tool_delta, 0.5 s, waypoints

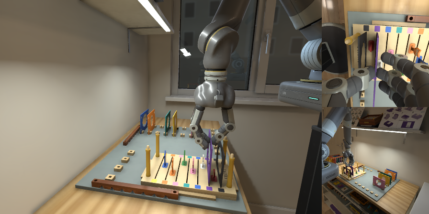R 155 207 509, 1 100 4, -98 0 21, 0, tips 0 -11 175, 30 18 178, 0 10 175, -30 18 178. Base. Camera 361, 0 21 98, 100 -1 0

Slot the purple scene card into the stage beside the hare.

R500498506500499500500t500512495i500499499m500487494r500499499 B500500500
